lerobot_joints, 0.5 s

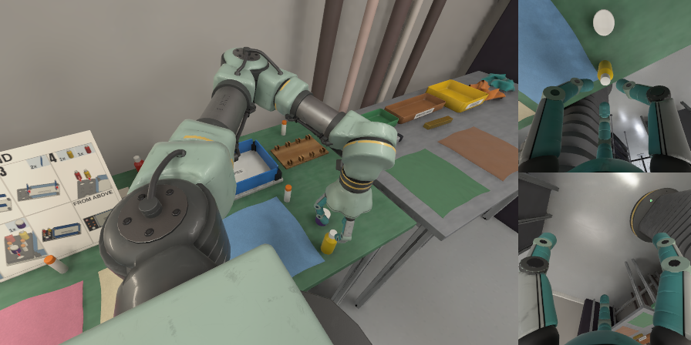R joints 107 8 70 110 24 125 -76, 265 -537 340, 0 0 -100, 0 100 0, 142, tips 0 -82 147, 71 41 147, -71 41 147. L joints 95 58 -105 130 -124 96 42, 373 260 127, 0 0 -100, 100 -2 0, 40, tips 0 28 147, 24 -14 147, -24 -14 147. Torso joints 429. Base. Head 62 45. Camera 64 72 617, 33 63 -71, 88 -47 0
{"right_j1.pos": 106.8, "right_j2.pos": 7.5, "right_j3.pos": 70.0, "right_j4.pos": 109.6, "right_j5.pos": 24.3, "right_j6.pos": 125.0, "right_j7.pos": -75.9, "right_grip.pos": 100, "right_thumb_x.pos": 0.0, "right_thumb_y.pos": -81.8, "right_thumb_z.pos": 146.7, "right_index_x.pos": 70.7, "right_index_y.pos": 40.8, "right_index_z.pos": 146.7, "right_middle_x.pos": -70.7, "right_middle_y.pos": 40.8, "right_middle_z.pos": 146.7, "left_j1.pos": 94.6, "left_j2.pos": 58.3, "left_j3.pos": -104.5, "left_j4.pos": 130.4, "left_j5.pos": -124.2, "left_j6.pos": 96.1, "left_j7.pos": 42.1, "left_grip.pos": 28, "left_thumb_x.pos": 0.0, "left_thumb_y.pos": 28.1, "left_thumb_z.pos": 146.6, "left_index_x.pos": 23.7, "left_index_y.pos": -13.6, "left_index_z.pos": 146.7, "left_middle_x.pos": -24.2, "left_middle_y.pos": -14.1, "left_middle_z.pos": 146.9, "t1.pos": 429.0, "forward.pos": 0.0, "left.pos": 0.0, "turn_left.pos": 0.0, "pan.pos": 61.9, "tilt.pos": 44.9}

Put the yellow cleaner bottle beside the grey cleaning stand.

{"right_j1.pos": 106.9, "right_j2.pos": 7.5, "right_j3.pos": 70.0, "right_j4.pos": 109.6, "right_j5.pos": 24.2, "right_j6.pos": 125.0, "right_j7.pos": -75.9, "right_grip.pos": 100, "right_thumb_x.pos": 0.0, "right_thumb_y.pos": -81.8, "right_thumb_z.pos": 146.7, "right_index_x.pos": 70.7, "right_index_y.pos": 40.8, "right_index_z.pos": 146.8, "right_middle_x.pos": -70.7, "right_middle_y.pos": 40.8, "right_middle_z.pos": 146.8, "left_j1.pos": 91.2, "left_j2.pos": 57.5, "left_j3.pos": -107.4, "left_j4.pos": 128.6, "left_j5.pos": -127.2, "left_j6.pos": 91.4, "left_j7.pos": 43.9, "left_grip.pos": 28, "left_thumb_x.pos": 0.0, "left_thumb_y.pos": 28.4, "left_thumb_z.pos": 146.5, "left_index_x.pos": 23.4, "left_index_y.pos": -13.8, "left_index_z.pos": 146.0, "left_middle_x.pos": -23.7, "left_middle_y.pos": -14.3, "left_middle_z.pos": 147.0, "t1.pos": 428.2, "forward.pos": 0.1, "left.pos": 0.0, "turn_left.pos": 0.0, "pan.pos": 61.9, "tilt.pos": 44.9}
